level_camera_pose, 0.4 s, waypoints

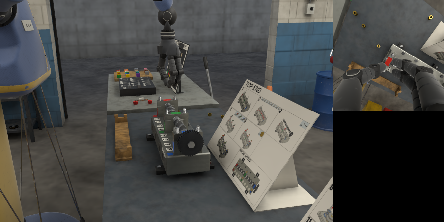R 5 281 1235, 1 100 0, 60 -1 -80, 16, tips 0 -19 174, 15 20 177, -15 20 177. Base. Camera 513, -1 31 95, 100 2 0
R501570559501600500560499420016t500500500i500500500m500500500 B500500500

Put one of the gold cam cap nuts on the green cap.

R499585576500600501587500450023t500495502i500503501m500502501
